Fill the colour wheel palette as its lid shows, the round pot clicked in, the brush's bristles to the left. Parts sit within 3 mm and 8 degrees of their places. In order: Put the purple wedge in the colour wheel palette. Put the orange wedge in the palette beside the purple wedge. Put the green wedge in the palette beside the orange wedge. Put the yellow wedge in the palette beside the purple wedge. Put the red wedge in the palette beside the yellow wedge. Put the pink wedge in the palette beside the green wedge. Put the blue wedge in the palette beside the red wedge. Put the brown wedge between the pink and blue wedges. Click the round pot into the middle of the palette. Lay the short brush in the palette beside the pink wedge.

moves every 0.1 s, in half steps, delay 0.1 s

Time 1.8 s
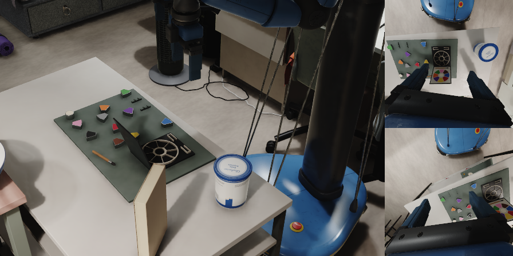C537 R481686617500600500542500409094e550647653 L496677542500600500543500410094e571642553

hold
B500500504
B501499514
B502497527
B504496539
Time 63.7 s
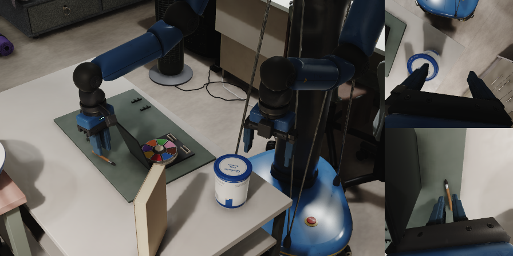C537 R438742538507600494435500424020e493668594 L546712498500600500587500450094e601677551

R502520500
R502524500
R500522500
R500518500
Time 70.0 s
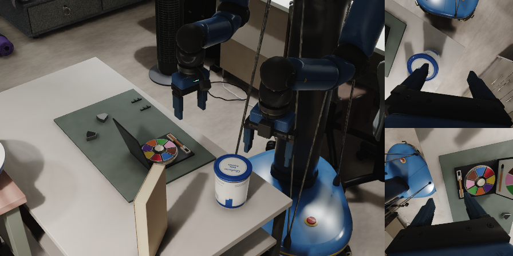C537 R499724560499600500420499441070e531682631 L546712498500600500587500450094e601677551

hold
hold
hold
hold
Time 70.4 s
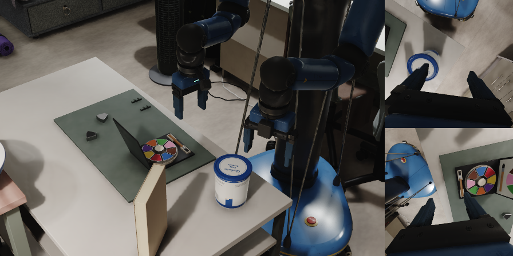C537 R499724560500600500420500441070e531682631 L546712498500600500587500450094e601677551

hold
R500498500
hold
hold
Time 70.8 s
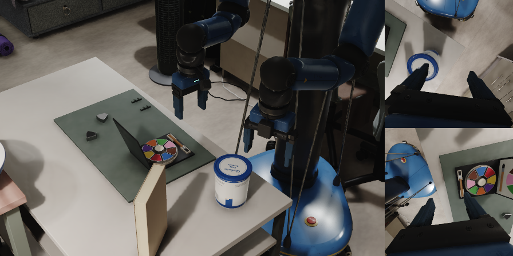C537 R499724560500600500420500441070e531682631 L546712498500600500587500450094e601677551

done
